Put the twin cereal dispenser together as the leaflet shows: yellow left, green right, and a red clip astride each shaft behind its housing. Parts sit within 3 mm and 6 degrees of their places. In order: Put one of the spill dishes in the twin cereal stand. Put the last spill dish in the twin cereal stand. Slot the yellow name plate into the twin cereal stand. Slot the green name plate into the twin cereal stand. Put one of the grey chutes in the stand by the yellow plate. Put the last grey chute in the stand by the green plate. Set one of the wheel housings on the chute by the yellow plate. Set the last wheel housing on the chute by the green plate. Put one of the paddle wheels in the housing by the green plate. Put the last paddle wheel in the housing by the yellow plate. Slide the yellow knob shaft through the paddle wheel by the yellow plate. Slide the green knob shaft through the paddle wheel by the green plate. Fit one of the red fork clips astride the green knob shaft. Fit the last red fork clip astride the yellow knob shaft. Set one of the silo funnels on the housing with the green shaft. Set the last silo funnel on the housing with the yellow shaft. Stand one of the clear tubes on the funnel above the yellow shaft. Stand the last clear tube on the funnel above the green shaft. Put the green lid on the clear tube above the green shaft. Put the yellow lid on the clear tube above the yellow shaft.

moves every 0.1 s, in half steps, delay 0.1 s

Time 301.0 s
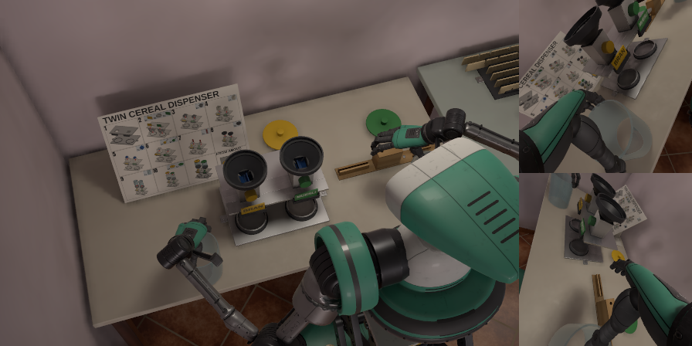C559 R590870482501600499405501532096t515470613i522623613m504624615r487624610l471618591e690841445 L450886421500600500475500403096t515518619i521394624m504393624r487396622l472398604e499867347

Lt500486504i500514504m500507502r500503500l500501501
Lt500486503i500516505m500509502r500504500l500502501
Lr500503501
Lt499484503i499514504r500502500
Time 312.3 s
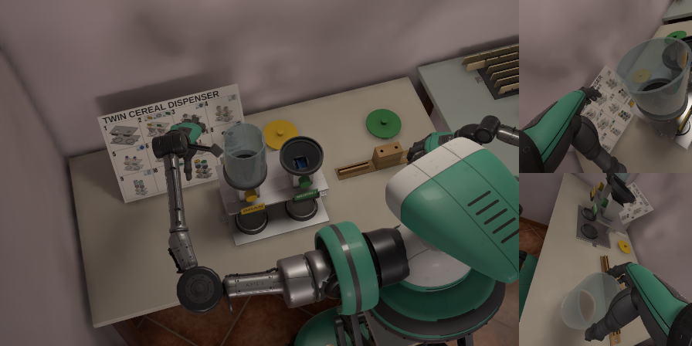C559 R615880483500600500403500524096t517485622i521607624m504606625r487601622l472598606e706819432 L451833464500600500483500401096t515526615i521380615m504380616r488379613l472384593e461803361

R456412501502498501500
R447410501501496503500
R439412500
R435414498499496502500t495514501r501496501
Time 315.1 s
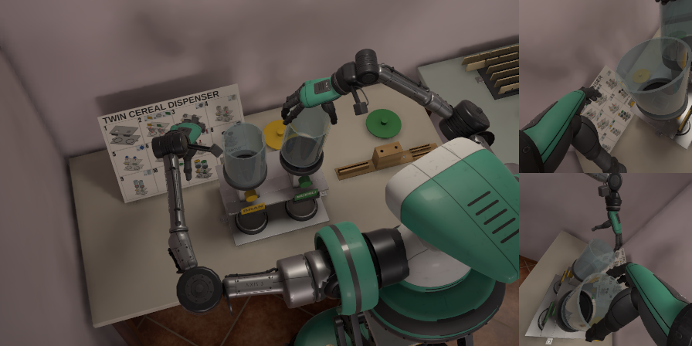C559 R523815477490599500401490499096t515485622i521606624m504606626r488602622l472598606e621818474 L451833463500600500483500401096t515526615i521380615m504380616r488379613l472384593e461803361

R498504495t497512501i499485504
R497506492
R499508493
R502508494
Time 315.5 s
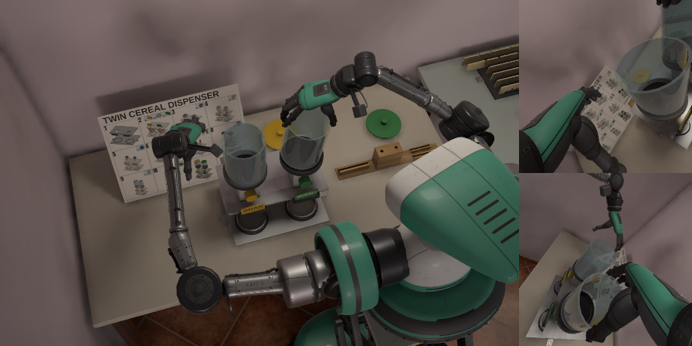C559 R523816476490599500401490499096t515485621i521606624m504606626r488601622l472598606e621818474 L451833463500600500483500401096t515526615i521380615m504380616r488379613l472384593e461803361

R505508498
R507504499
R507500499501498498500
R499500497501500494500
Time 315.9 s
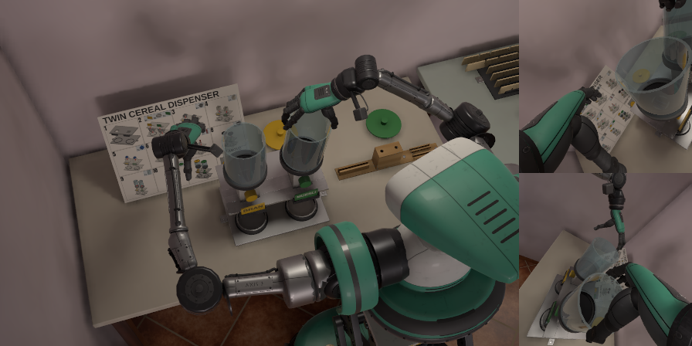C559 R524818475490599500401490499096t515484621i521606624m504605626r488601622l472598606e622820474 L451833463500600500483500401096t515526615i521380615m504380616r488379613l472384593e461803361

R492502499499500491500
R487502499499500491500
R489502500501500492500
R489502500501500492500
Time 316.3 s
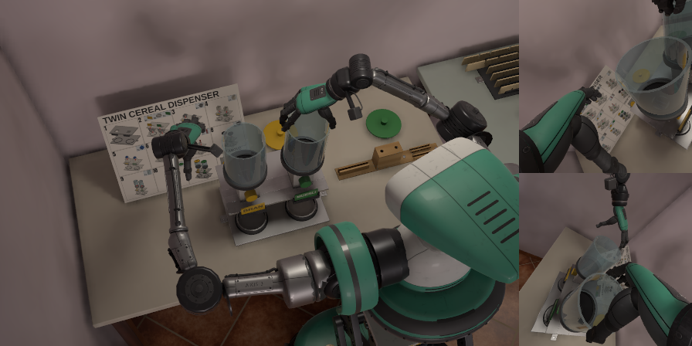C559 R522819475496600500400496498096t515484621i521606624m504605626r488601622l472598606e619818473 L450833463500600500483500401096t515526615i521380615m504380616r488379613l472384593e461803361

R489504500501500494500
R491504501500500496500
R495504502497500497500
R498506506
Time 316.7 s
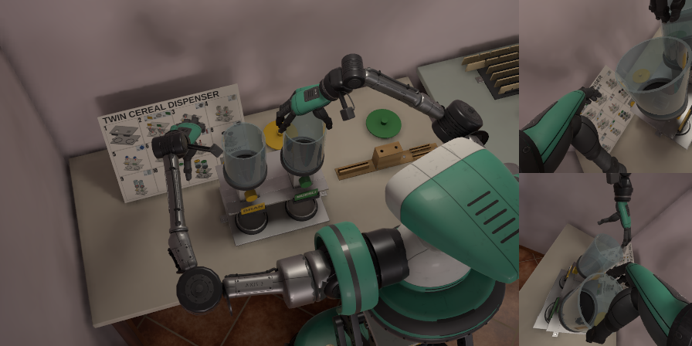C559 R520820475500600500400500498096t515484621i521606624m504605626r488601622l472598606e616816472 L451833463500600500483500401096t515526615i521380615m504380616r488379613l472384593e461803361

R498506506496500498500
R499506506
hold
R500500500499500502500t499512502m500490501
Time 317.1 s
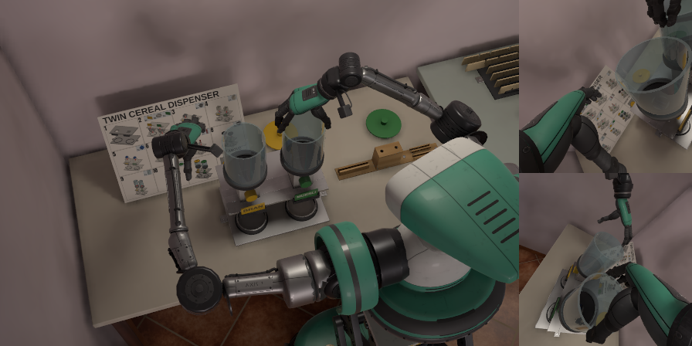C559 R520821477501600497400501498096t515484621i521606624m504605626r488601622l472598606e615816472 L451833463500600500483500401096t515526615i521380615m504380616r488379613l472384593e461803361

hold
hold
R500500500t499507502i500491503m500494501r500498500l500501500
Rt500501500i500499500m500499500r500499500
R500500500t500499500i500501500m500501500r500501500
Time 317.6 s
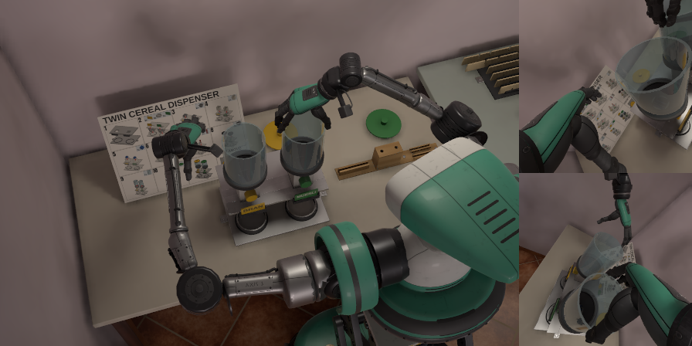C559 R519821477500600497400500498096t515483620i521606624m504605626r487601622l472599605e615817472 L451833463500600500483500401096t515526615i521380615m504380616r488379613l472384593e461803361

Rt500499499i500502499m500502499r500502500l500501499
Rt499499499i500502499m500502499r500503500l500502499
R500498500t499498498i500503498m500503498r500503500
R500486500t500494496i500510494m500510494r500511496l500508496e499484502
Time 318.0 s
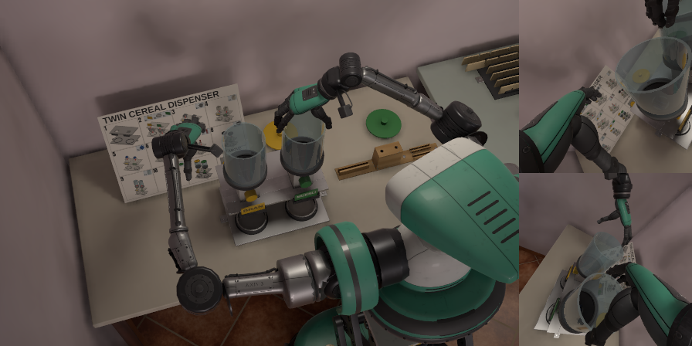C559 R519822477500600497400500498096t515481619i521608623m504608625r487603622l472600604e615817472 L451833463500600500483500401096t515526615i521380615m504380616r488379613l472384593e461803361

R500472500t502491495i500511492m500512492r500513493l501511493
R500464500t500493496i500509494l500514490
R502464501t500498499r500509495
R512458512500504500500r500505497l499507494
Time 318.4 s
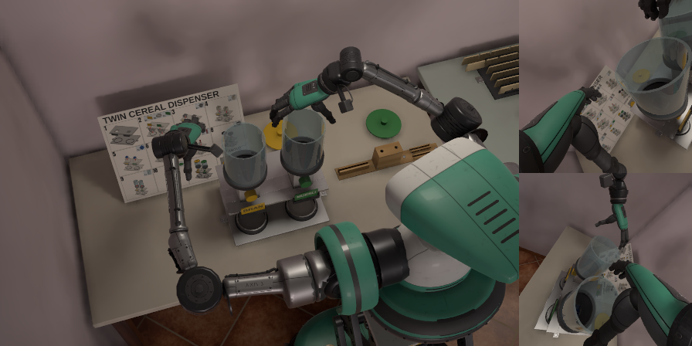C559 R519816477500600497400500498096t516472614i521619616m504619617r487616615l472613596e614813472 L451833463500600500483500401096t515526615i521380615m504380616r488379613l472384593e461803361

R525458528500510500500t500503501i500498502m500498502r500498502l500496503
R541476550500518500500t500507504i500492506m500492506r500490506l500490508
R557500570501524498500t500512507i500488508m500488508r500488507l500489508
R563526577501526498500i500486507m500487506r500487505l500490506
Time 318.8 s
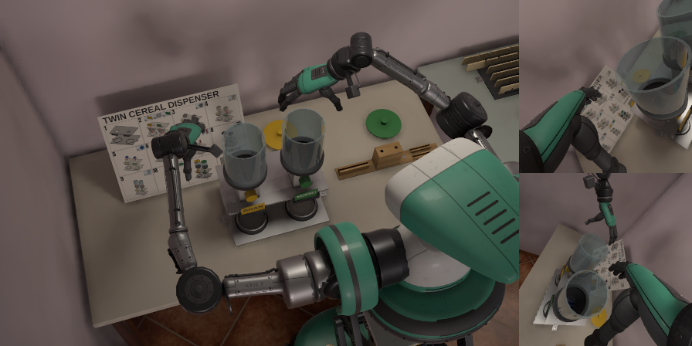C559 R526810485500600497400500508096t515477617i521616619m504615621r487613618l472608599e617809473 L450833463500600500483500401096t515526615i521380615m504380616r488379613l472384593e461803361

R564542575502526501500t500507504i500484505m500487503r500488502l500491505
R560556569502524501500t500506502i500487502m500488501r500490501
R557562564501522498500t500510502i500491500m500488500r500488500
R556566561501520498500t500511502i500491500m500488500r500487500l500498501
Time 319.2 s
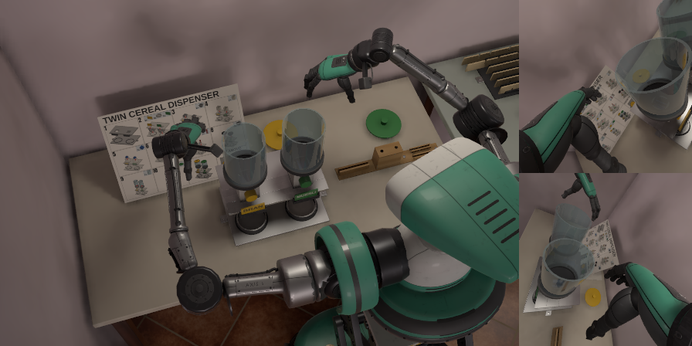C559 R539819500499600498404500526094t515488623i521597625m504599625r487599621l472598605e629815476 L451833464500600500483500401096t515526615i521380615m504380616r488379613l472384593e461803361

R558570558500520500500i500488500m500488500r500488500
R558572553500518500500t500509500i500486500m500488500r500487500e557536494
R557574550500516500500t500512500i500487500m500488500r500488500l501497501e556532491
R557574549503516499500t500511500i500495500m500489500r500495500l501493503
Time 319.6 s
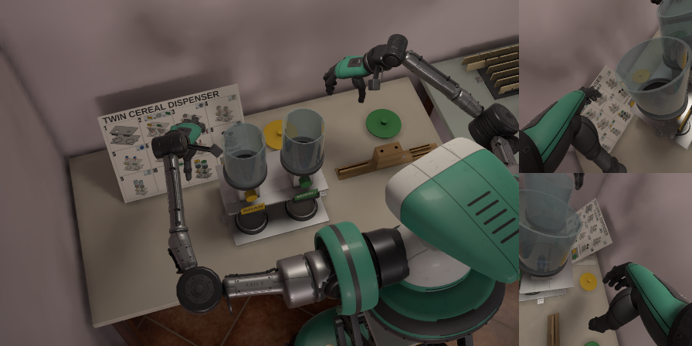C559 R551834513499600498408500540066t515501625i521582625m504583625r487582621l472597606e641824475 L451833463500600500483500401096t515526615i521380615m504380616r488379613l472384593e461803361

R557576549503516499500t500512500i500495500m500495500r500495500l500488503
R556576546500514500500t500511500i500496500m500497500l500484502
R557578544500514500500t499500500i500499500l500487500
R557578544500514500500t500504500i500496500m500497500
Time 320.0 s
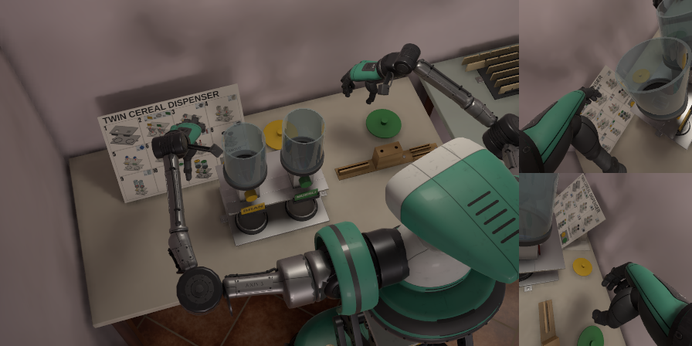C559 R563851523499600499413500550045t515515625i521575625m504575625r487575621l472581609e652831472 L451833463500600500483500401096t515526615i521380615m504380616r488379613l472384593e461803361

R557580544500514500500t500501500i500499500m500499500l500499500
R555580543500514500500t500505500l500499500
R554580541503512499500t500505499i500498500m500499500
R554582541503512499500t501512498i500494499m500497499
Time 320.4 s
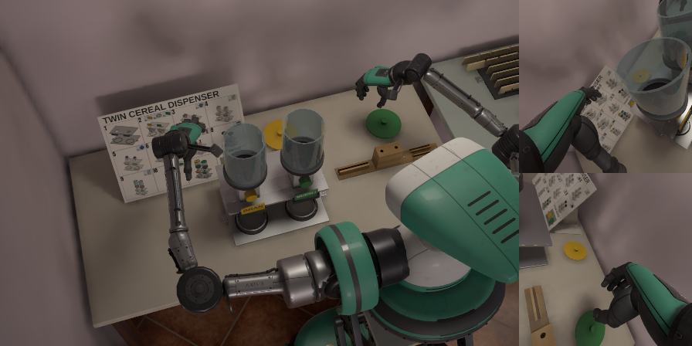C559 R576868533499600499419500558041t515517625i521574625m504574625r487575621l472577609e659837468 L451833463500600500483500401096t515526615i521380615m504380616r488379613l472384593e461803361

R553584540500514500500t500501500i500501500m500501500
R551584539500514500500l500501500
R547584538503512499500
R540582533503510499500e499514493
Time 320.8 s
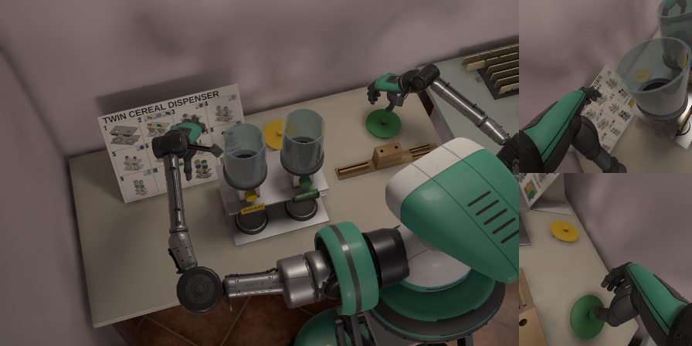C559 R587886542499600499425500566038t515520624i521574625m504574625r487575621l472577609e662842465 L451833463500600500483500401096t515526615i521380615m504380616r488379613l472384593e461803361

R531576524500508500500
R520558515
R510544507
R503522503
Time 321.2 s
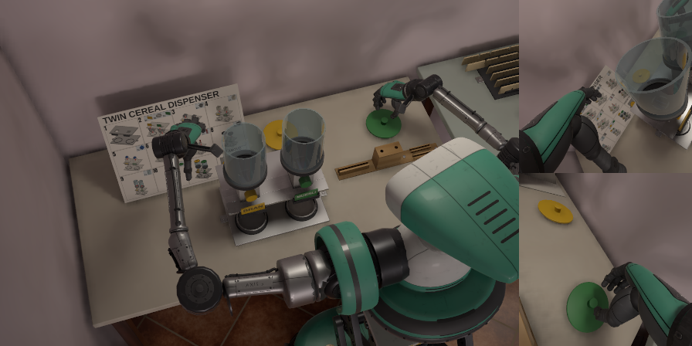C559 R592901546499600499428500569039t515519624i521574625m504574625r487575621l472577609e660845463 L451833463500600500483500401096t515526615i521380615m504380616r488379613l472384593e461803361

R500506500
hold
hold
R504518502503502499500
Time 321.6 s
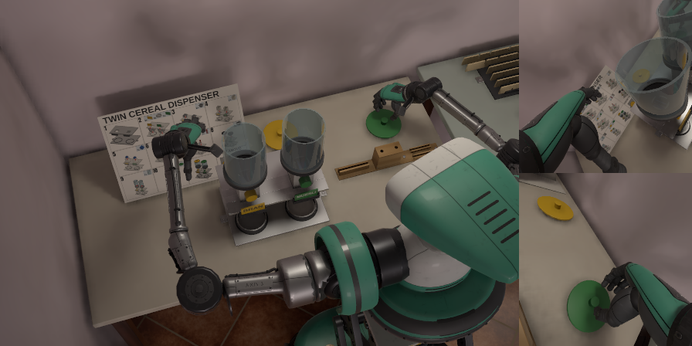C559 R593903547500600499428500569039t515519624i521574625m504574625r487575621l472577609e660846463 L451833463500600500483500401096t515526615i521380615m504380616r488379613l472384593e461803361

R506536501
R506542501500502500500
R504536500
R502530501
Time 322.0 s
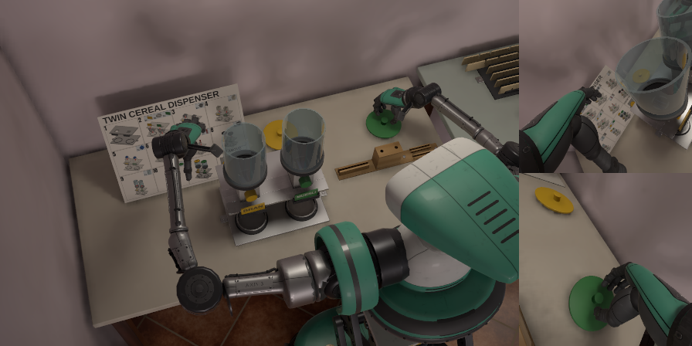C559 R594910547500600500429500570040t515519624i521574625m504574625r487575621l472577609e659848462 L451833463500600500483500401096t515526615i521380615m504380616r488379613l472384593e461803361

R500524500
R500514500
hold
hold
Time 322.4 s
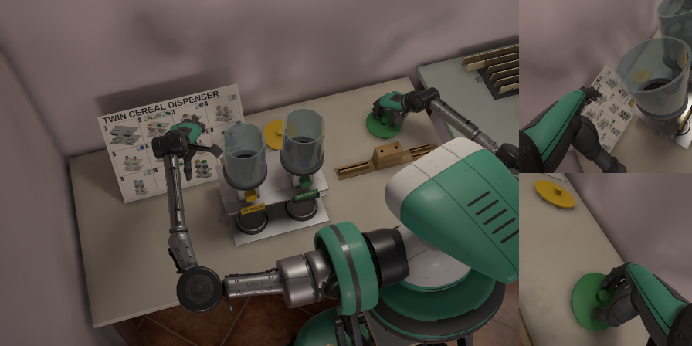C559 R594914547500600500429500570040t515519624i521574625m504574625r487575621l472577609e657849462 L451833463500600500483500401096t515526615i521380615m504380616r488379613l472384593e461803361

Rt500503500i500498500m500498500r500497500l500497500
Rt500509500i500492500m500492500r500492500l500491500
Rt500512500i500488500m500488500r500488500l500487500
Rt500512500i500488500m500488500r500488500l500488500
Rt500501500i500499500m500499500r500495500l500495500
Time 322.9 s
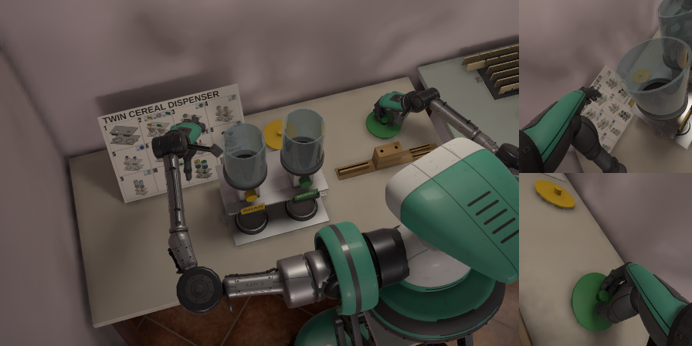C559 R594914547500600500429500570021t515529624i521565625m504565625r487565622l472566609e657849462 L451833463500600500483500401096t515526615i521380615m504380616r488379613l472384593e461803361

Rt500505498i499498499m500500499r500497500l500497500
Rt501510497i499496498m500500499
Rt501513496i500492498m500496499r500497500l500497500
Rt501511497
